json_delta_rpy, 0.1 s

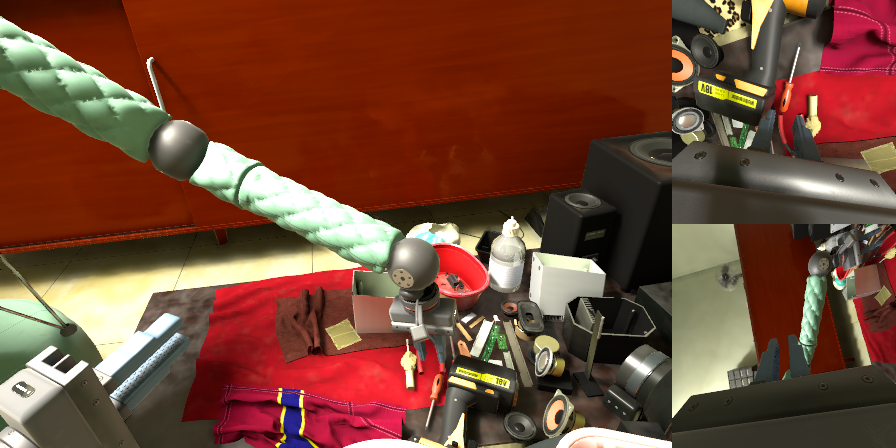R 591 -212 474, 51 86 0, 0 0 -100, 14. L 902 50 103, 15 -8 -99, -88 44 -17, 26. Camera 756 -497 749, -1 85 -52, 99 -6 -10

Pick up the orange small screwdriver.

{"right": {"position": {"x": -0.3, "y": -0.4, "z": -1.3}}, "left": {"position": {"x": 0.4, "y": -0.1, "z": -0.9}}}
